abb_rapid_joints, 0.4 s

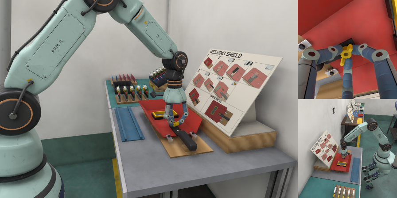R joints -1 23 97 -4 48 -11, 492 -4 45, 2 -5 -100, 97 25 0, 17, tips 0 -18 146, 14 6 146, -14 9 146. Torso joints 180. Base. Camera 29 -589 390, 48 82 -32, 87 -50 1
MoveAbsJ [-1.0,23.1,97.3,-4.2,47.9,-10.8], vmax, fine, tool0;
g_MoveTo 17.3;
Set_thumb [0.0,-18.4,146.4];
Set_index [13.8,6.4,146.0];
Set_middle [-13.7,8.8,146.0];
Set_torso [179.9];
Set_base [0.0,0.0,0.0];

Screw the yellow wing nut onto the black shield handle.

MoveAbsJ [1.0,22.0,92.5,-10.0,56.6,-9.8], vmax, fine, tool0;
g_MoveTo 55.3;
Set_thumb [0.0,-41.8,146.2];
Set_index [36.1,20.1,146.0];
Set_middle [-37.5,21.0,146.0];
Set_base [0.0,0.1,0.0];
